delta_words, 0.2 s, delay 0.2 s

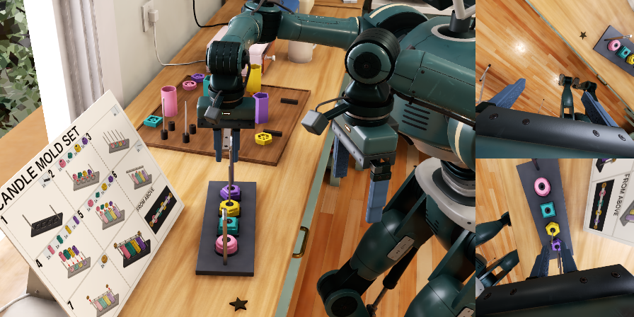R -20 631 1067, 0 100 1, -100 0 4, 22. L 175 502 747, 0 100 0, -25 0 97, 110. Base. Camera 786, 0 51 86, 100 0 0

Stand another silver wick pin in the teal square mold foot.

R left 43 up 25 away 84 ccw 2 open 3 L right 0
